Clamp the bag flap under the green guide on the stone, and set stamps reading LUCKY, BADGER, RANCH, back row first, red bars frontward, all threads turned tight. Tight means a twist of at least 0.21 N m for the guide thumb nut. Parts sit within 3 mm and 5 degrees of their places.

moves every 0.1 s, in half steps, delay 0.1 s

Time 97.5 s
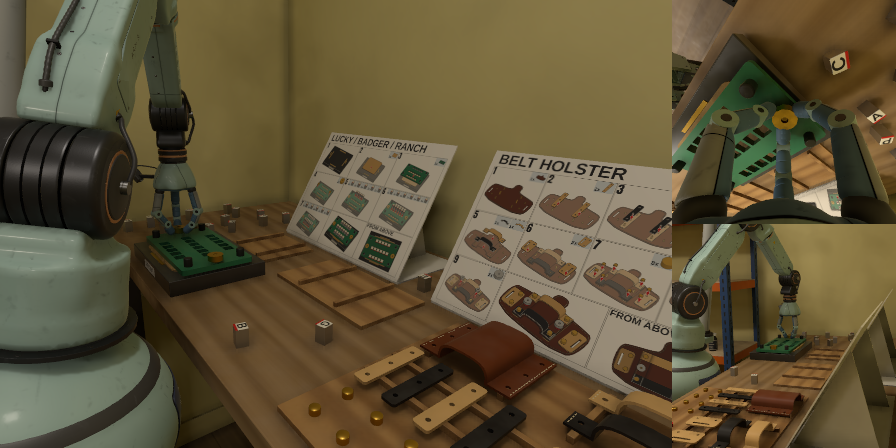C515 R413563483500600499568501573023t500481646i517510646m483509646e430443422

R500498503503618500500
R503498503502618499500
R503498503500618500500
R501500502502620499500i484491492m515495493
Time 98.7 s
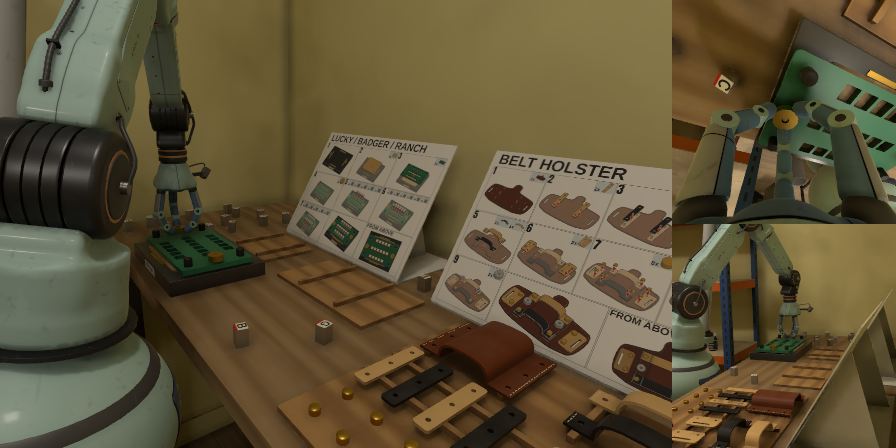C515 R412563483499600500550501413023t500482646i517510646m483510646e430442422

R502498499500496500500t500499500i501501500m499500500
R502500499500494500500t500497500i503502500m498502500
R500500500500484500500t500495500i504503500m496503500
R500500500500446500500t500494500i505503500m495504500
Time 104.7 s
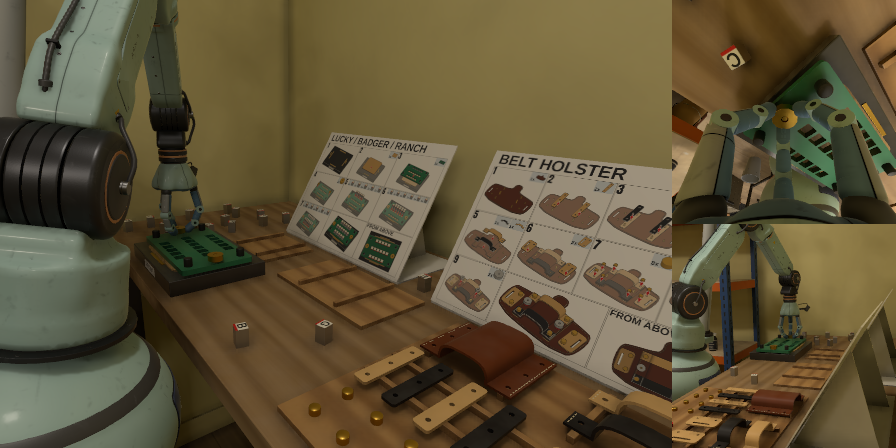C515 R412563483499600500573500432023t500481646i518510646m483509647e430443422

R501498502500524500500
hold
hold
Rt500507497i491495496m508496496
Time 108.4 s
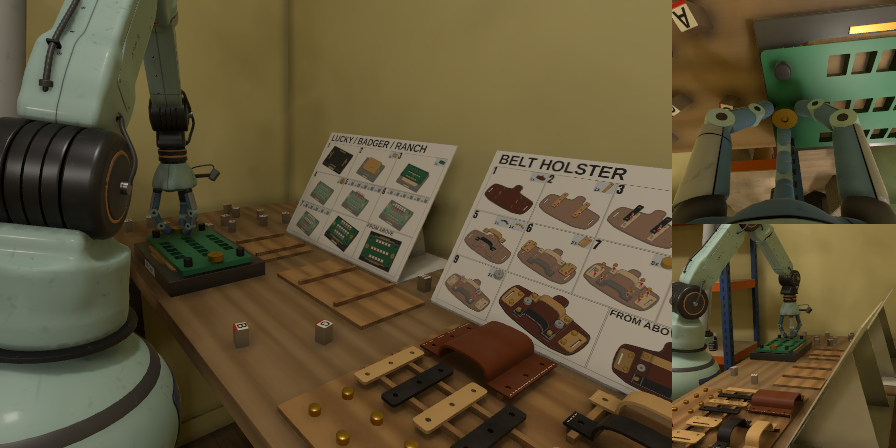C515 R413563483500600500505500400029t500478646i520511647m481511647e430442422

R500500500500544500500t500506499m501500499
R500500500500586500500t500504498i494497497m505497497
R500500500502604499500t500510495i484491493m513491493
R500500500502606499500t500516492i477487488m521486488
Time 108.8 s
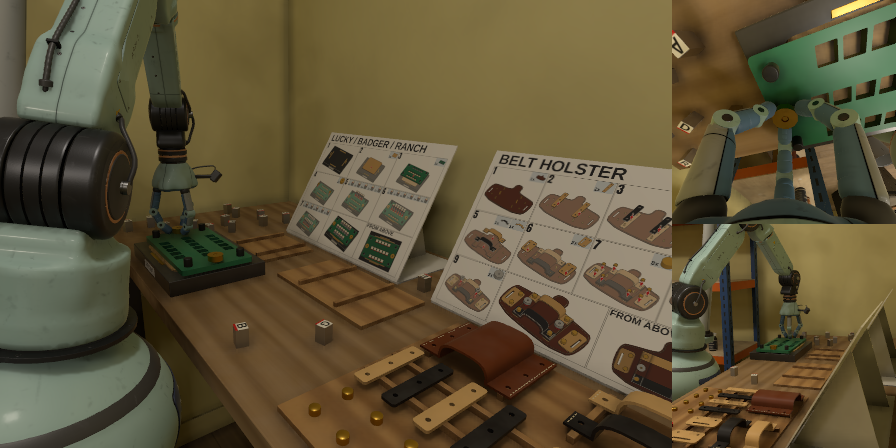C515 R413563483500600500473500404026t500481647i520511647m482511647e430442422

R500498500500608500500t500520490i474486485m524484485
R500498500500608500500
R501498502500608500500
R500498500502608499500
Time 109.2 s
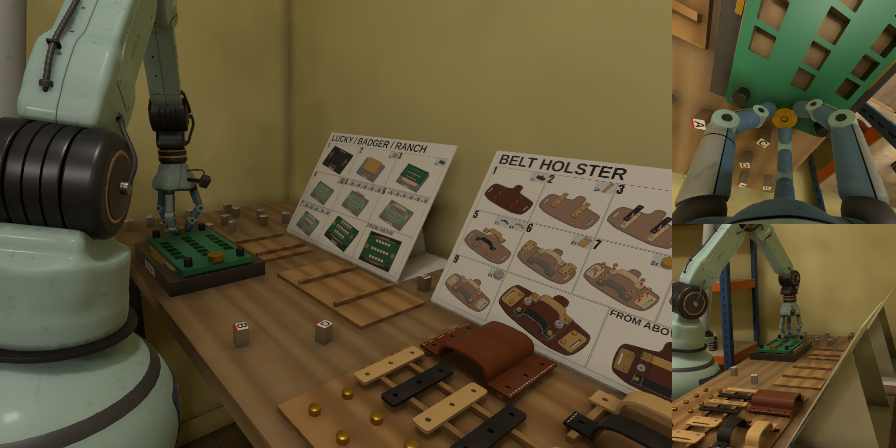C515 R413563483500600500412500453022t500482647i518510646m485510646e430443422

R500498500502608499500m522484486
R500498500501606502500
R500498500501608502500
R500498500500608500500
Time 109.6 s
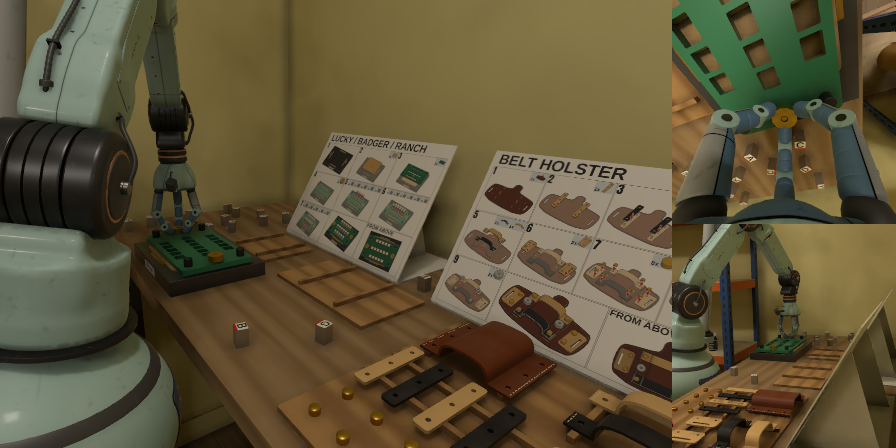C515 R413563483500600500405500533022t500481647i518510646m485510646e430442422

R498498501500606500500
R498498501500606500500
R498498501500608500500
R498498501500606500500
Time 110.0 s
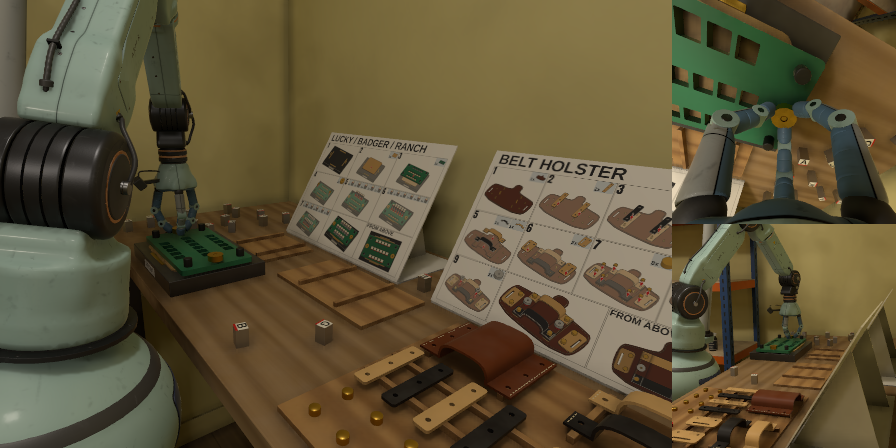C515 R413563483500600499460501591022t500481647i517510646m484510646e430443422

R498498501502606499500
R498498501502606499500t500520489i476488486m522483485
R500498503503608500500
R500498503501600502500
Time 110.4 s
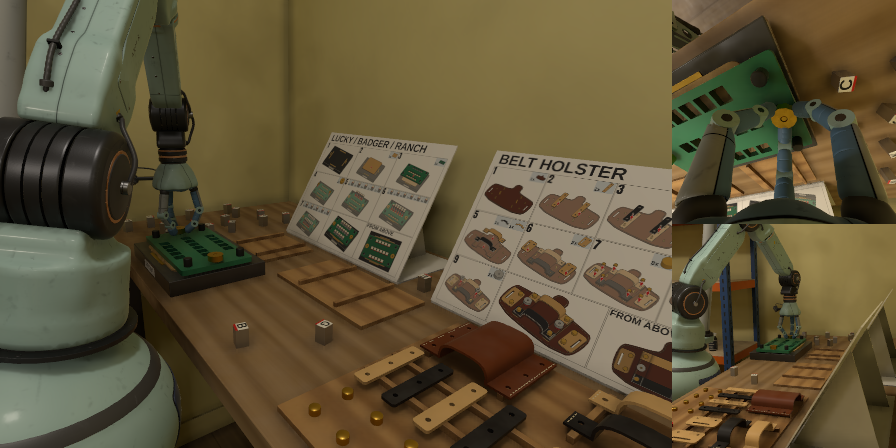C515 R413563483500600499538501593022t500481647i518509646m484510646e430443422

R498498501500562500500
Ri474492486m519480485
R498498504
Ri473493486m517478485
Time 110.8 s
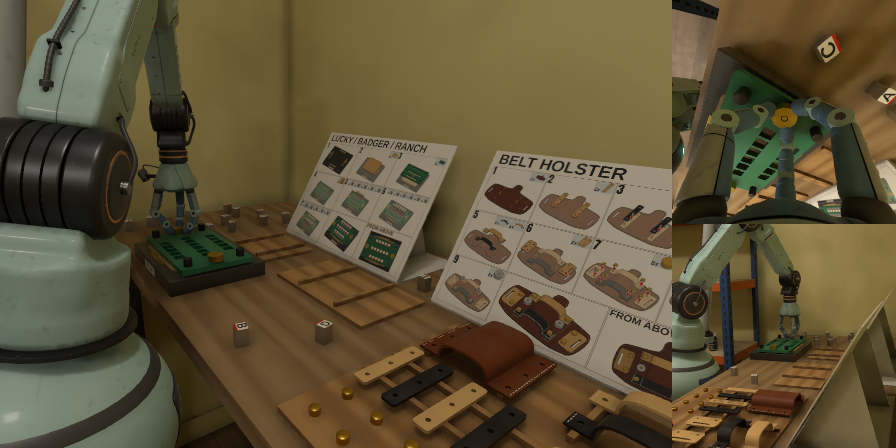C515 R413564483500600499577501564022t500481646i519507646m486512646e430443422

R498498504501508502500t500521489i471493485m518477484
R498498504503550500500t501522488i471492484m519476483
R498498504502586499500i471492484
R498498504500564500500m519475483
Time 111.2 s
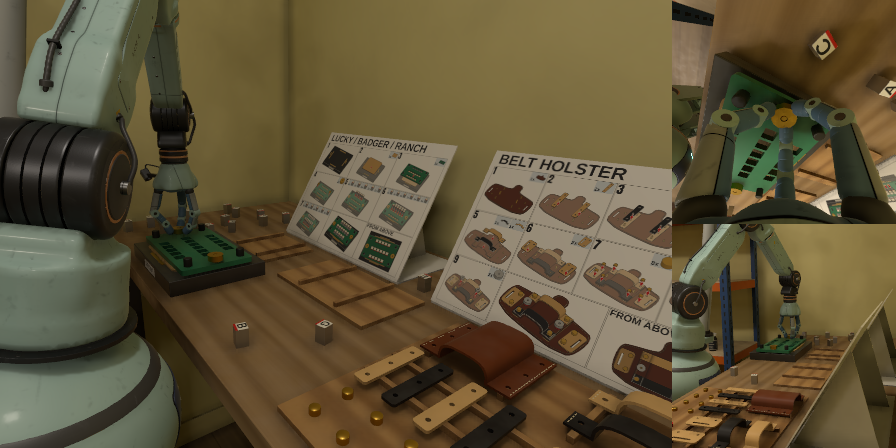C515 R413564483500600499581501559022t500481647i518508646m486512646e430443422

R498498504500524500500t501523488i470495484
Rt501522488i469495484
Rt501522488i468495483m522482483
R501498504503506500500
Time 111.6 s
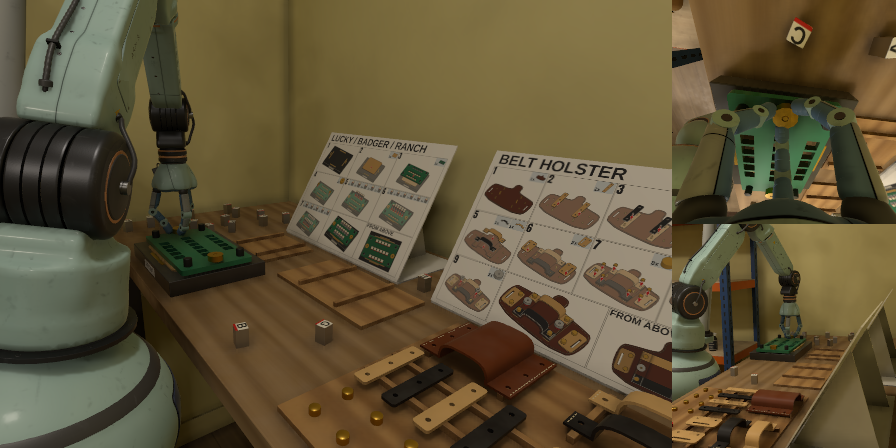C515 R413563483500600499596500526022t500482646i519507646m483506646e430443422

R501498504503526500500
R501498504500544500500
R502498506500534500500
Rt501522488i468495483m522483484
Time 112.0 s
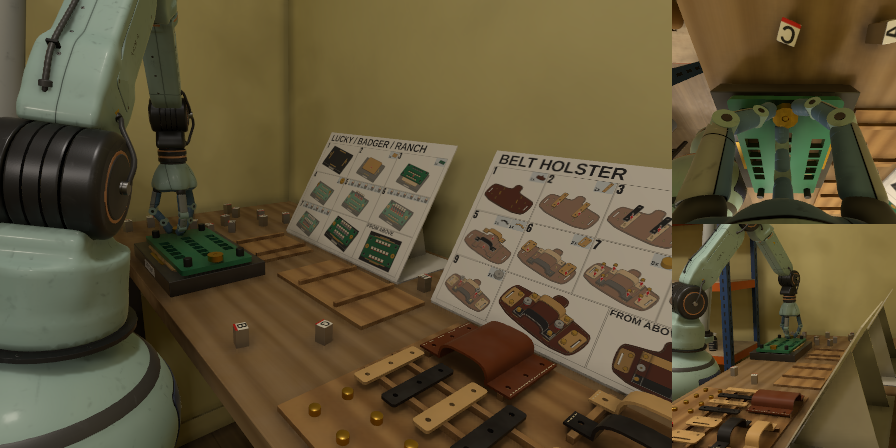C515 R412564483500600499600500509022t500482646i519507646m484506646e430443422

R502498506
hold
Rt501517492i475493488m517487489
Rt500506498i491499497m506495497
Rt500499500i501501500m499500500
Rt500497500i502502500m497501500
Rt500496500i504503500m496502500
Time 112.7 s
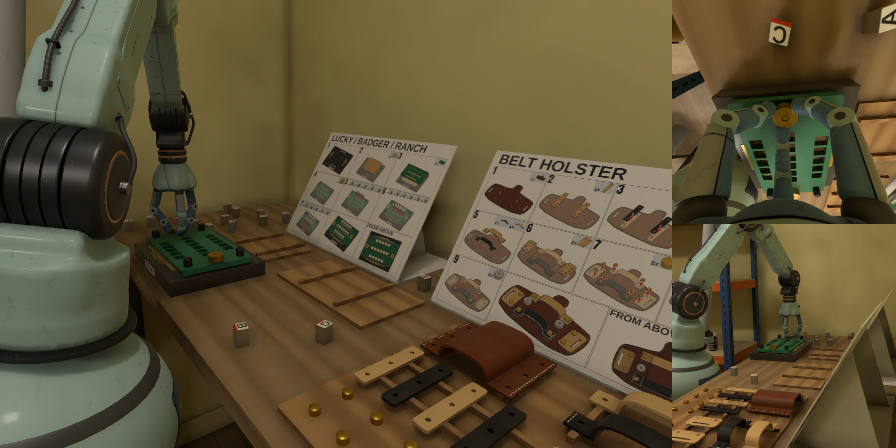C515 R412563483500600500600500504024t500480647i520506647m483508647e430442422

Rt500498499i503502500
R500500500t500498499
Rt500499499
Rt500499500i499501500m500502500
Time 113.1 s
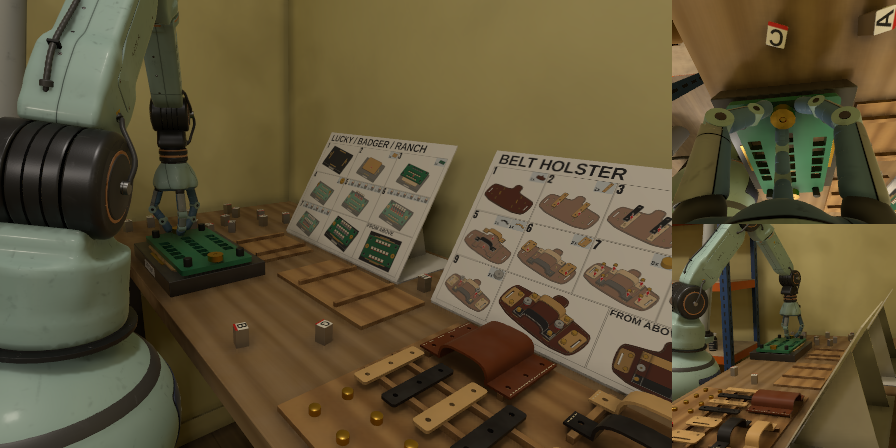C515 R413563484500600500600500504032t500476646i523509646m479509647e430443422

Ri499502500
Ri499503500m500502500
Ri499502500
Rm500501500
R500496500
R502480499500498500500
R503466495500492500500t500498500i501502500m498502500
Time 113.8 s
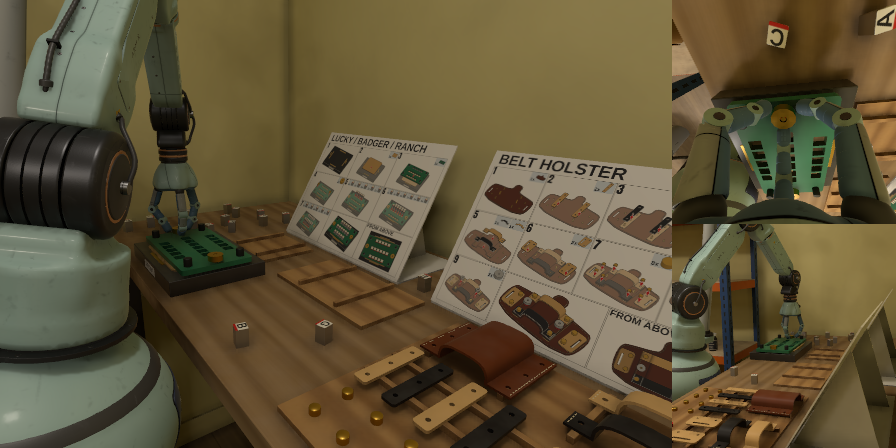C515 R413563483500600500600500504033t500475646i522512647m479512647e430442422

R518470475500460500500
R534482454500426500500t500498500
R547490441498408501500
R550496435497400500500i501500500
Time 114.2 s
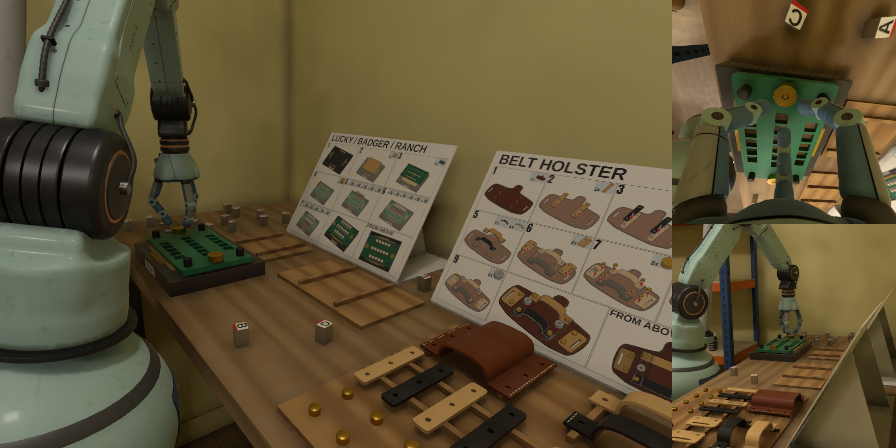C515 R417557478500600500594500533037t500474646i523514647m477513647e432437415

R549500436499398498500
R549500436500396500500
R549500436498396501500
R549500436497398500500
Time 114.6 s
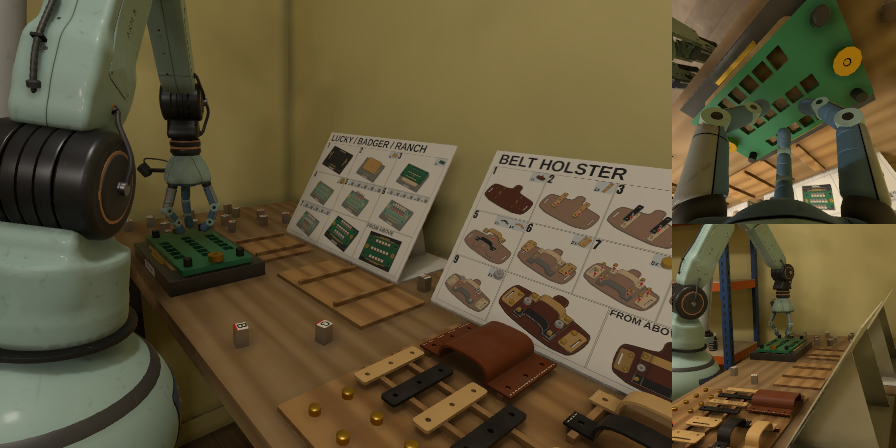C515 R428557464500600500544500590038t500473646i523514647m477514647e438432405

R549500436499396498500
R549500436499398498500
R546500439499404498500
R539500447499414498500
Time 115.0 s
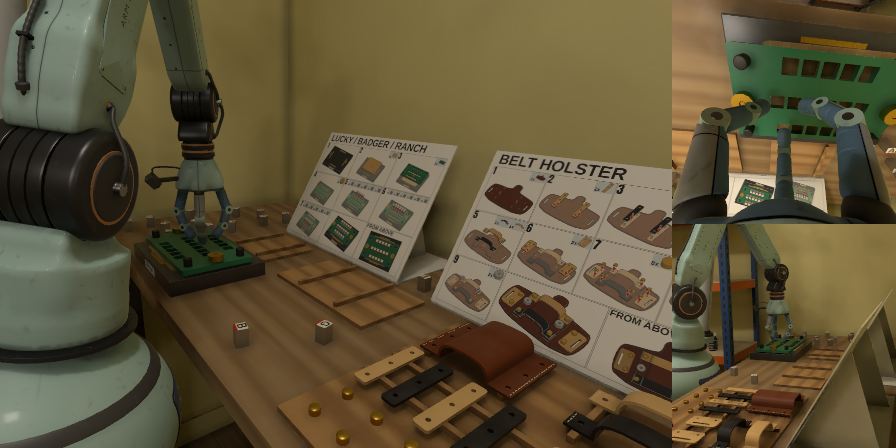C515 R438557450500600500468500595038t500473646i524514647m477514647e441428394

R528504461500436500500
R517508476497460500500
R508506491499482498500
hold
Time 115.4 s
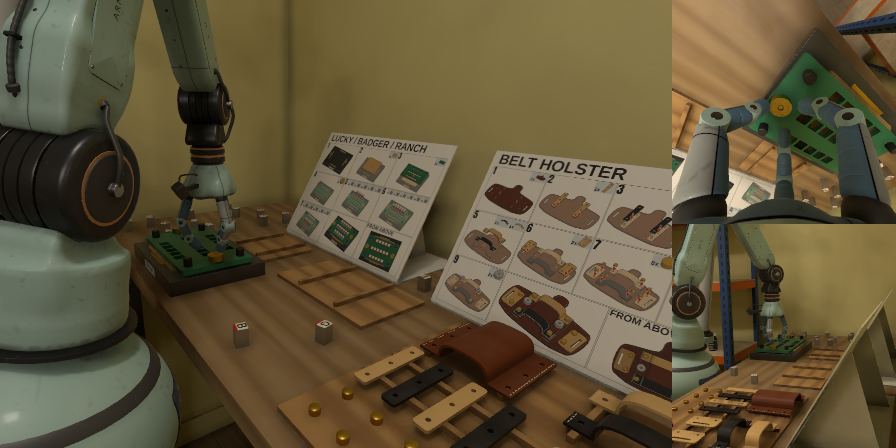C515 R445558441500600500427500569038t500473646i524514647m477514647e443426389

hold
hold
hold
R500512500
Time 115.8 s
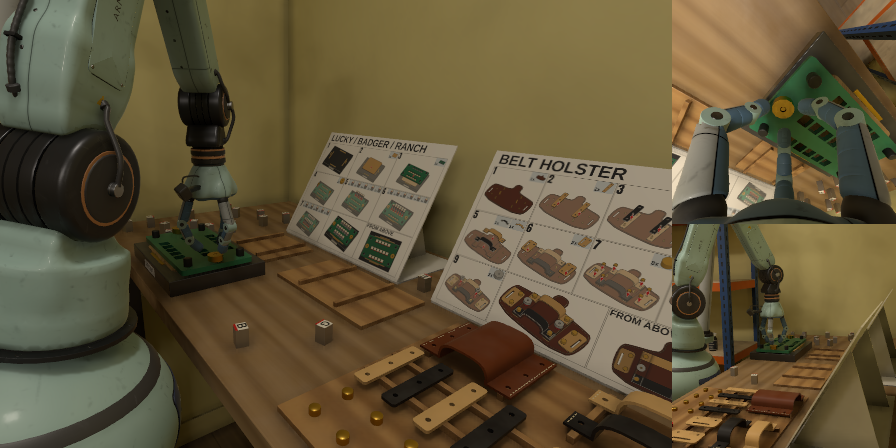C515 R445558440501600500426500567038t500473646i524514647m477514647e443426389

R501522502t500505500i496498500m504497500
R503526500
R503524500i496497500m505497500
Rt500505500i495497500m505497500
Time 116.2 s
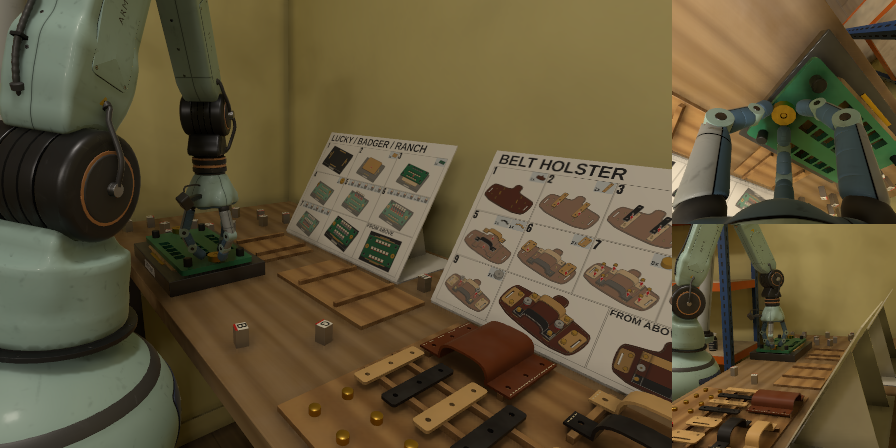C515 R446563441501600500426500567031t500477646i521512647m480512647e444427393

R500504500t500499500m505497500
Rt500499500i499500500m505497500
Rt500504499i495497498m505497498
Rt500513495i485492492m514492492
Rt500520491i476487486m523487485
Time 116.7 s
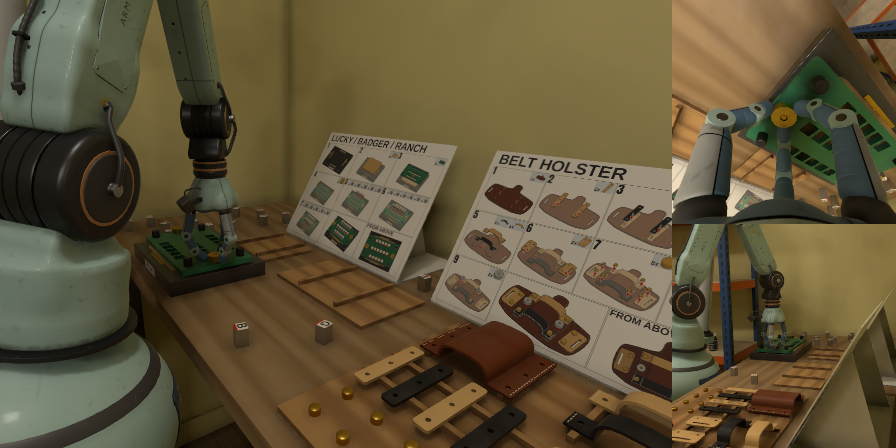C515 R446563441501600500426500567025t500478647i519510647m484509647e444428394

Rt500521490i474486484m525486483
R499500498t500520490
R499500498500522500500
R499500498500560500500
R499500498500586500500
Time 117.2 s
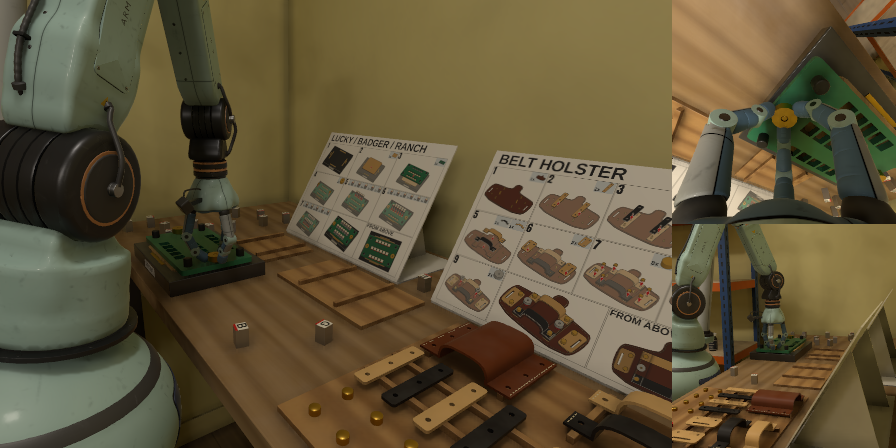C515 R446564441501600500430500572022t500480646i518509646m485509646e444428394

R500500500500596500500
R500500500500598500500i472493485m521481484
R498500501500598500500
R498498501502598499500i470497484m519478484
